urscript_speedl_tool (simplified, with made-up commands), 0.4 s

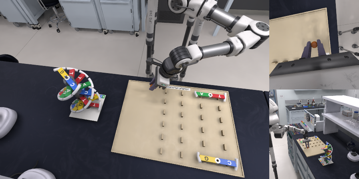R 51 595 395, -42 90 4, 11 0 99, 21. Base. Camera 668, -5 84 53, 100 6 0

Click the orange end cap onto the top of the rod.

speedl(in_tool([0.208, -0.044, -0.106, 0.15, 0.00, -0.37]), a=5)
rq_move(230)
set_base([0.000, 0.000, 0.000])
